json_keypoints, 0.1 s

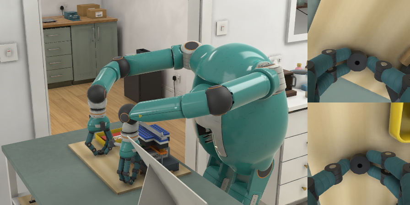R 535 -142 27, -1 0 -100, -100 1 1, 21, tips 0 -19 145, 12 18 147, -12 19 146. L 537 116 26, -1 0 -100, -89 -46 1, 20, tips 0 18 145, 12 -18 146, -12 -18 146. Base. Camera 1219 1401 797, -49 -81 -32, -86 52 0
{"right": {"points": [536.0, -142.3, 146.5, 555.0, -141.9, 26.3, 514.2, -141.5, 26.8], "thumb": [0.0, -19.5, 145.1], "index": [11.5, 18.3, 146.6], "middle": [-11.5, 18.5, 146.4]}, "left": {"points": [538.5, 116.7, 146.3, 519.5, 107.2, 26.5, 554.5, 125.5, 26.0], "thumb": [0.0, 18.4, 145.1], "index": [11.5, -18.1, 146.1], "middle": [-11.5, -18.3, 146.1]}, "base": [0.0, 0.0, 0.000]}

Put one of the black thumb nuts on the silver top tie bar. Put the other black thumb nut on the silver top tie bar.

{"right": {"points": [536.4, -142.4, 145.1, 546.5, -141.8, 24.9, 523.0, -141.7, 25.3], "thumb": [0.0, -8.3, 141.1], "index": [11.5, 9.8, 143.6], "middle": [-11.5, 10.4, 143.4]}, "left": {"points": [538.2, 116.3, 144.0, 525.5, 110.5, 24.2, 546.3, 121.4, 23.8], "thumb": [0.0, 4.9, 140.3], "index": [11.5, -7.4, 143.2], "middle": [-11.5, -7.5, 143.3]}}
